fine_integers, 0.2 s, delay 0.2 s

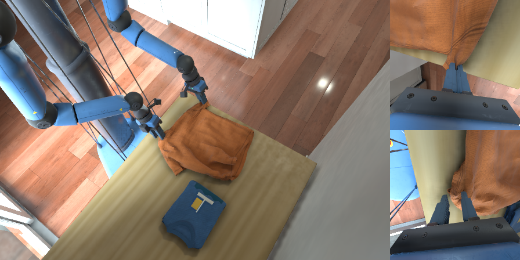R 298 -39 30, 37 -3 -93, 93 11 36, 28. L 385 216 29, 37 -2 -93, -92 16 -37, 4. Base. Camera 757 -416 1135, -26 38 -89, 87 49 -5
29817,-3881,3016,18919,20954,3293,2825,38475,21569,2938,-18447,21655,-3746,351,0,0,0

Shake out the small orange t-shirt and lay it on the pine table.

29112,-4202,6327,18226,22411,2552,3825,38466,21572,2930,-18462,21658,-3730,0,9,0,-1
